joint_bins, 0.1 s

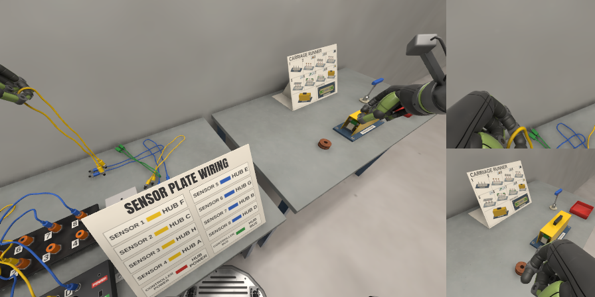R joints 54 80 -31 121 67 -81 84, 468 -361 340, 29 37 -88, 77 -63 -1, 11, tips 17 29 106, 17 65 108, 6 44 74, -10 40 66, -22 39 60. L joints 44 74 0 103 75 -94 51, 454 445 400, 20 -38 -90, -87 -49 1, 0, tips 17 -38 106, 20 -48 107, 7 -45 63, -10 -43 56, -22 -42 51. Torso joints 453. Base. Head 0 48. Camera 100 0 620, 67 0 -74, 0 -100 0

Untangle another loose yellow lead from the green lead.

128 128 128 128 128 128 128 28 128 128 128 128 128 128 128 128 128 128 128 128 128 128 128 128 128 128 128 128 128 128 0 128 128 128 128 128 128 128 128 128 128 128 128 128 128 128 128 128 128 128 128 128
